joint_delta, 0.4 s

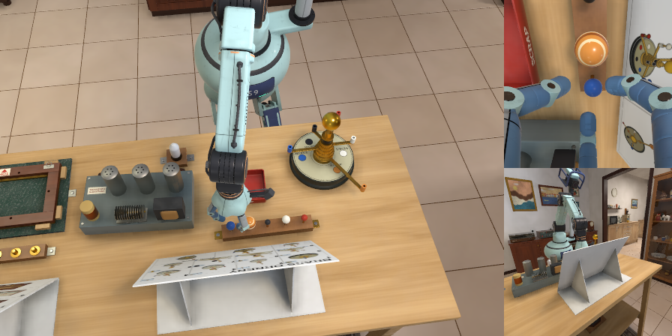R joints 19 39 79 4 53 20, 539 -191 96, 0 0 -100, 75 -66 -1, 40, tips 0 -28 147, 24 14 147, -25 14 147. Torso joints 257. Base. Camera 1021 -271 1128, -51 14 -85, 26 96 0

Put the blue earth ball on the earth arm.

R506517478496502486501t500500500i500500500m500500500 B500500500
